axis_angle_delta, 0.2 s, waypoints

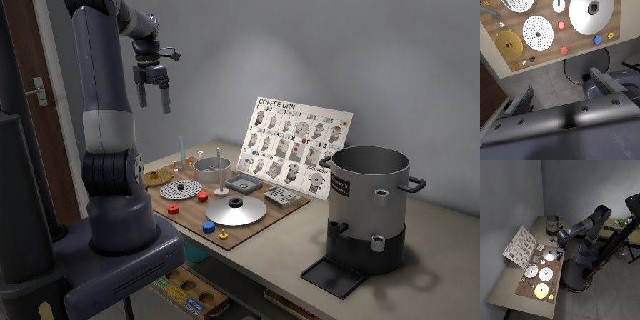R 344 248 1138, 0 0 -100, 0 -100 0, 110. Base. Camera -342 -832 1460, 64 67 -38, 71 -70 -6

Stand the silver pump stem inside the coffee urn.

position: 1.5 -0.5 -1.2; rotation: -0.05 -0.01 -1.00 1.0; gripper: 7.0
base: 0.0 0.0 0.0
